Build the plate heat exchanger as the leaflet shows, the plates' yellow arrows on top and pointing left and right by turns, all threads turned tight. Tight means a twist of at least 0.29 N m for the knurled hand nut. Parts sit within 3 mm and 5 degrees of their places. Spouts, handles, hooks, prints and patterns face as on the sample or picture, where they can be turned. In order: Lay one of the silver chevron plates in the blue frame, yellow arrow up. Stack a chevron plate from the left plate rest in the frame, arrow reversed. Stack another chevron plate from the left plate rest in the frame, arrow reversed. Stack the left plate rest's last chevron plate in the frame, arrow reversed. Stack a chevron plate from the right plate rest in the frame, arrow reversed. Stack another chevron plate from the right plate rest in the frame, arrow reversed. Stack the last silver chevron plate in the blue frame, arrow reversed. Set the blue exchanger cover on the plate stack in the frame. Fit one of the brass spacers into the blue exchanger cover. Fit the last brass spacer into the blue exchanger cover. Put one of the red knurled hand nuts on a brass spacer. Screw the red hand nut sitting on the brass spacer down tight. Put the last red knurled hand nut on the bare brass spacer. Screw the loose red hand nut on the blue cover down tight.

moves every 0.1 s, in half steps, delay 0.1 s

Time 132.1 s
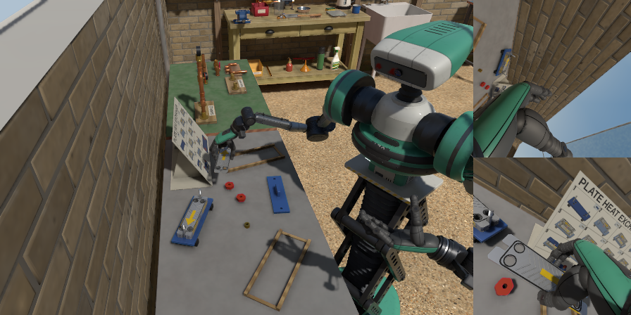C536 R480724563500600500400500509052t515513625i524579625m506579625r490542556l478542551e583702585 L583646400454423545583446492096t515512623i521394624m504394625r487393622l472396602e688704425

R454498396500506500500
R457500396500504500500
R457498396501504502500
R456498394498506501500
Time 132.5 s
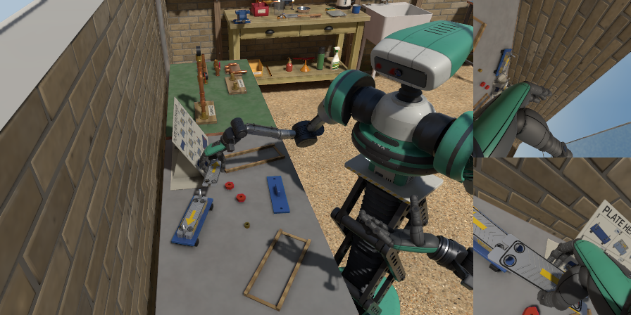C536 R472724544500600500401500513052t516513625i524579625m506579625r490542556l478542551e568703577 L583646400454423545583446492096t515512623i521394624m504394625r487393622l472396602e688704425

R454498396498506501500
R454498396498506501500
R456498394500506500500
R458502400500504500500
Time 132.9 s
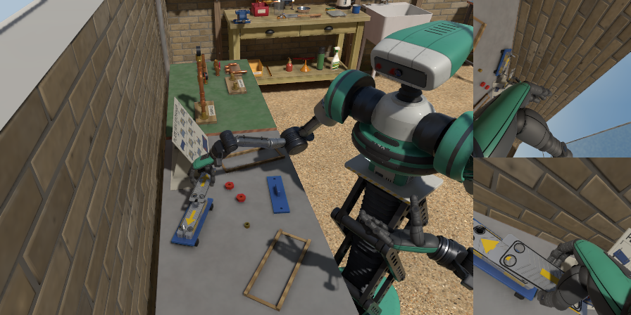C536 R461724520500600500402500518052t516513625i524579625m506579625r490542556l478542551e555702562 L583646400454423545583446492096t515512623i521394624m504394625r487393622l472396602e688704425

R463508409500504503500
R469516427
R480522450498502501500
R490524472
